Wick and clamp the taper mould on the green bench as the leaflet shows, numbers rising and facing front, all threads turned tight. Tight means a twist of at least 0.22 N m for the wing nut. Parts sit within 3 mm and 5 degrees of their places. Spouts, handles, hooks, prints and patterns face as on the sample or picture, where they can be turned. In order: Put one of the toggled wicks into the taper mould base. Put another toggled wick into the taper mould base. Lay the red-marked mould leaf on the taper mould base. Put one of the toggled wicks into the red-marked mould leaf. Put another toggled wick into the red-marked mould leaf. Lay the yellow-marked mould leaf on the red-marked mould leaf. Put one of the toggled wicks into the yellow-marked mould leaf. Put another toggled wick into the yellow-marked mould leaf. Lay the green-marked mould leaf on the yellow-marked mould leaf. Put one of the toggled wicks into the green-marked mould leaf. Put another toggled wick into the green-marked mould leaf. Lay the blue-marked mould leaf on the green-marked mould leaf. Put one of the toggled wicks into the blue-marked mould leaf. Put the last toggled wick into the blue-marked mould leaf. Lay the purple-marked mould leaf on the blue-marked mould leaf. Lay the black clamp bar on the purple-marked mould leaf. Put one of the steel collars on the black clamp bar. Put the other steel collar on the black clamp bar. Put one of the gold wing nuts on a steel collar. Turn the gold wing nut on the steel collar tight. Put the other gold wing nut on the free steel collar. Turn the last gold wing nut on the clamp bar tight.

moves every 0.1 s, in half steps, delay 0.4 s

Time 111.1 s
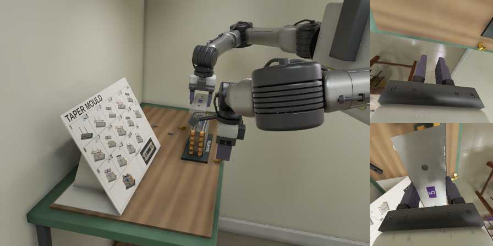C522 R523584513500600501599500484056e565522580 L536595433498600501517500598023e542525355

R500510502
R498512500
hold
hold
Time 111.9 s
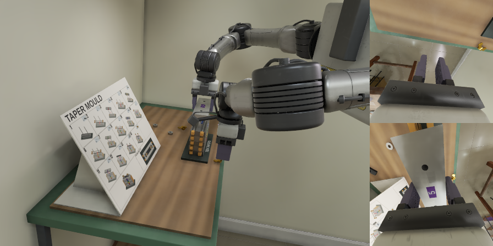C522 R525587511500600501599500484056e564523580 L536595433498600501517500598023e542525355

R500538500
R500546500
R500542502
R500532502
R500526500500500500516
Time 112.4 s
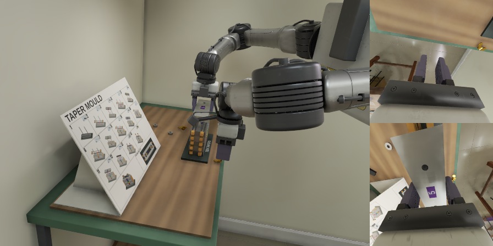C522 R525590511500600501599500484056e564524579 L536595433498600501517500598023e542525355

R500514500
hold
hold
hold
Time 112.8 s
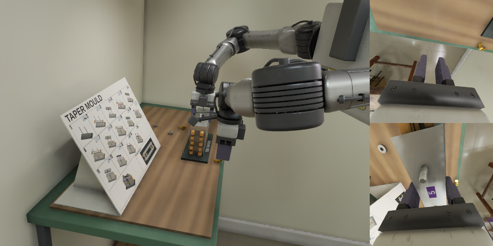C522 R525599511500600501599500483056e563527578 L536595433498600501517500598023e542525355

hold
R500496500
R500476500
R500450500
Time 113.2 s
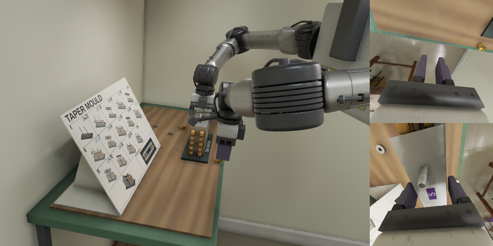C522 R525600511500600500599500483072e562527578 L536595433498600501517500598023e542525355

R498422500
R498402500e511464510
R500390500
R500386500
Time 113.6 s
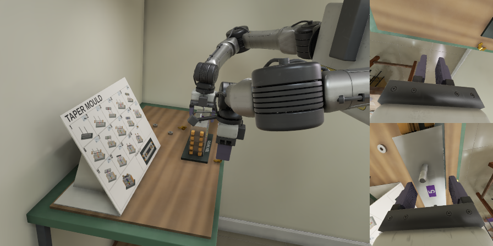C522 R525597511500600501599500484072e563527578 L536595433498600501517500598023e542525355

R500388500
R500392500
R500404500
R500418498
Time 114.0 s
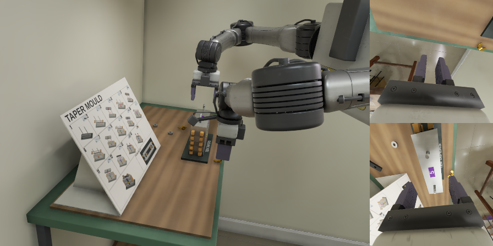C522 R525576511500600501599500484072e565520580 L536595433498600501517500598023e542525355

R500440498
R500460500
R500480500
hold
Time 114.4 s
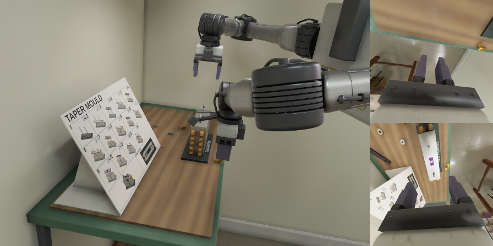C522 R525554511500600501599500484072e566515581 L536595433498600501517500598023e542525355

hold
hold
R498506500 L500504500
R500516500e500512500 L500516500e500512500
